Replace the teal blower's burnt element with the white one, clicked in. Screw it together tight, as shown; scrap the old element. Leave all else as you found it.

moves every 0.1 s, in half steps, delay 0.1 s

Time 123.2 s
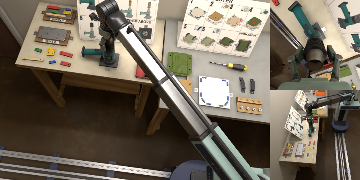C566 R483730409498600501559500581070e500679389

R500502500502378498500
R500502498502352498500
R500502498502342498500
R500500500502338498500
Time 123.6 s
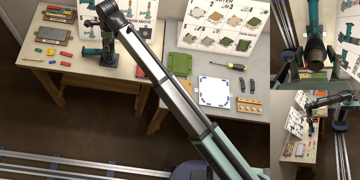C566 R483730408498600501501499600070e500679389

R500500500502336498500
R500500500500336498500
R500500500500336498500
R500500500500336498500
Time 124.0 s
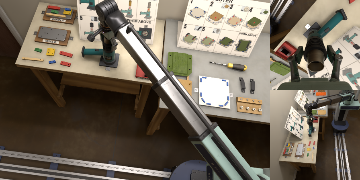C566 R483730408499600500416499555070e499679390

R500500500502336500500
R500500500502336500500
R500500500502336498500
R500500500502336498500
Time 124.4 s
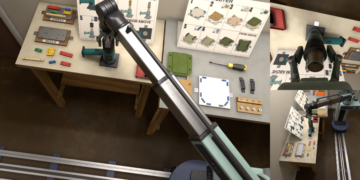C566 R483730408499600500402499479070e499679390

R500500500502336498500
R500500500502336498500
R500500500502336498500
R500500500502336498500
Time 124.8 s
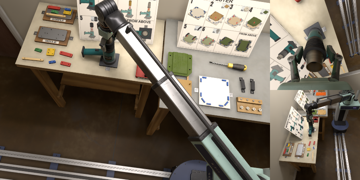C566 R483730408500600501455501411070e499679390

R500500500502334498500
R502500500502334498500
R500500500502336498500
R500500500502336498500
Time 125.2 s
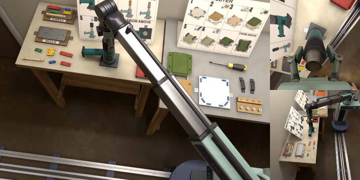C566 R483730408500600502543502410070e499679389

R500500502502336498500
R500500500502336498500
R500500500502336498500
R500500500502336498500
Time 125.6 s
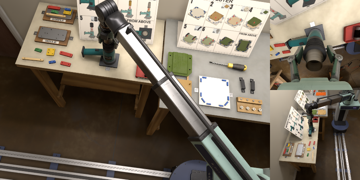C566 R483730408499600502597501477070e499679389

R500500500500362498500
R500500500500410500500
hold
R500500500
